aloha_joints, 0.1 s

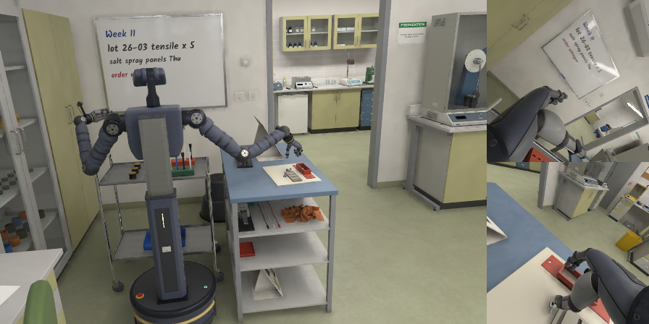R joints -16 44 75 73 36 -73 11, 209 -827 960, 23 8 -97, 29 -96 -1, 60, tips 15 9 124, 24 85 125, 6 84 126, -10 40 66, -21 39 60. L joints 16 32 32 118 85 -66 67, 507 327 1280, 36 -93 8, -93 -35 4, 96, tips 15 12 123, 21 -106 124, 4 -106 125, -13 -107 122, -28 -104 102. Torso joints 768. Base. Camera -1978 -177 1661, 94 -14 -31, -16 -99 -4
[0.275, 0.552, 0.566, 2.055, 1.478, -1.151, 1.172, 1.00, 0.015, 0.012, 0.123, 0.021, -0.106, 0.124, 0.004, -0.106, 0.125, -0.013, -0.107, 0.122, -0.028, -0.104, 0.102, -0.279, 0.776, 1.304, 1.276, 0.631, -1.268, 0.193, 0.63, 0.015, 0.009, 0.124, 0.024, 0.085, 0.125, 0.006, 0.084, 0.126, -0.010, 0.040, 0.066, -0.021, 0.039, 0.060, 0.768, 0.000, 0.000, 0.000]

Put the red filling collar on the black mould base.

[0.275, 0.552, 0.566, 2.055, 1.478, -1.151, 1.172, 1.00, 0.015, 0.012, 0.123, 0.021, -0.106, 0.124, 0.004, -0.106, 0.125, -0.013, -0.107, 0.122, -0.028, -0.104, 0.102, -0.253, 0.807, 1.374, 1.111, 0.597, -1.162, 0.225, 0.63, 0.015, 0.009, 0.124, 0.024, 0.085, 0.125, 0.006, 0.085, 0.126, -0.010, 0.041, 0.065, -0.021, 0.039, 0.060, 0.768, 0.000, 0.000, 0.000]
